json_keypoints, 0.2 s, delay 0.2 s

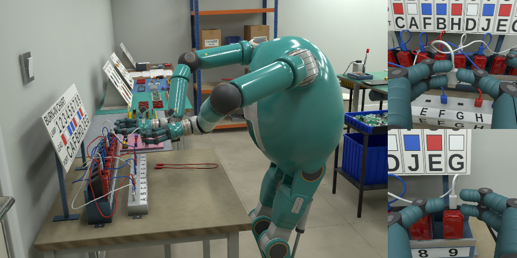R 674 -19 155, 100 -4 2, -4 -100 5, 19, tips 0 -19 129, 12 17 130, -12 18 131. L 566 152 162, 99 9 -11, 9 -100 -4, 7, tips 0 14 130, 12 -8 131, -12 -13 131. Base. Camera 535 1513 587, -11 -95 -29, -99 13 -4
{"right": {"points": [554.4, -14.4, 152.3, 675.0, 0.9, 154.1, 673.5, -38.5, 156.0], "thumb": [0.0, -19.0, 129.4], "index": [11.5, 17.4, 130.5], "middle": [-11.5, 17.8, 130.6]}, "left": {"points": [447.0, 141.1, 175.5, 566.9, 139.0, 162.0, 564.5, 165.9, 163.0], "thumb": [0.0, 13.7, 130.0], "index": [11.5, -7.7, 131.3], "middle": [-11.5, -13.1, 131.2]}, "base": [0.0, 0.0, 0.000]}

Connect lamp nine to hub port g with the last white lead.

{"right": {"points": [515.5, -22.0, 172.4, 636.1, -7.0, 171.6, 634.7, -45.9, 172.2], "thumb": [0.0, -18.1, 129.5], "index": [11.5, 16.8, 130.8], "middle": [-11.5, 17.4, 130.7]}, "left": {"points": [452.7, 131.8, 154.9, 572.4, 133.0, 141.3, 570.6, 152.9, 142.0], "thumb": [0.0, 3.2, 123.5], "index": [11.5, 1.2, 126.0], "middle": [-11.5, -3.8, 126.5]}, "base": [0.1, -0.1, 0.000]}
